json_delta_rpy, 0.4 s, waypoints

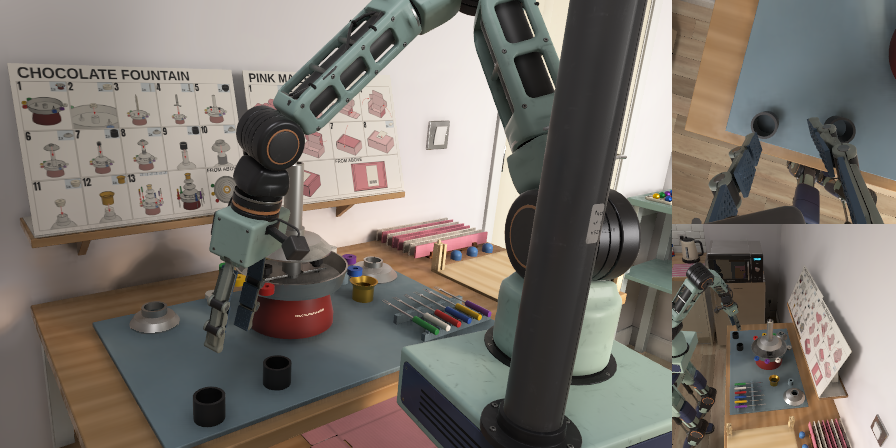R 308 315 983, 17 14 -98, 66 -75 1, 60. Base. Camera -390 497 1358, 86 -42 -29, -42 -90 5

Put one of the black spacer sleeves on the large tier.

{"arm": {"position": {"x": -24.1, "y": 28.0, "z": -43.0}, "rotation": {"roll": -0.5, "pitch": 1.1, "yaw": -0.4}}}
